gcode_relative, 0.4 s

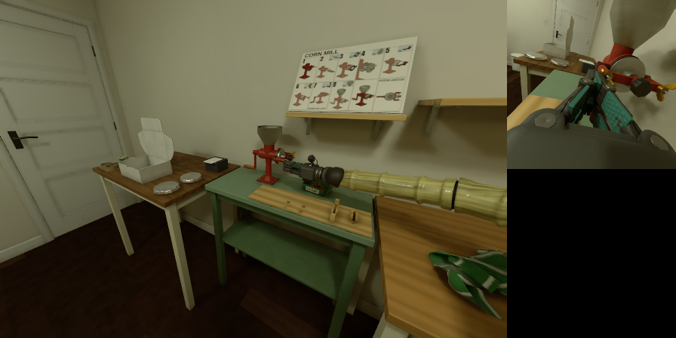R 946 -94 997, 54 84 0, 84 -54 0, 0. Camera 144 6 1284, 93 7 -36, 8 -100 0

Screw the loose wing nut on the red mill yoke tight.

G91 G1 X-1.2 Y-13.2 Z18.0 A-2.5 B-4.0 C1.0 S0.0
